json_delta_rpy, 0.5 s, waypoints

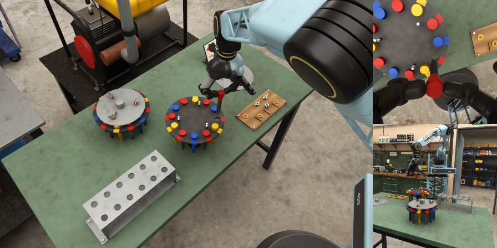R 626 -307 277, 0 0 -100, -75 -66 0, 20, tips 0 -23 157, 30 95 176, 0 20 159, -30 108 170. Base. Camera 499 382 1036, 21 -56 -80, -94 -35 0

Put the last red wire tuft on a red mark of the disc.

{"arm": {"position": {"x": 0.2, "y": -0.2, "z": -78.7}, "rotation": {"roll": 0.0, "pitch": 0.0, "yaw": -0.5}, "grip": 0.04, "thumb": {"thumb_x": 0.0, "thumb_y": 7.0, "thumb_z": -3.3}, "index": {"index_x": 0.0, "index_y": -0.4, "index_z": 0.2}, "middle": {"middle_x": 0.0, "middle_y": -11.2, "middle_z": -5.7}, "ring": {"ring_x": 0.0, "ring_y": 0.5, "ring_z": -0.2}}}
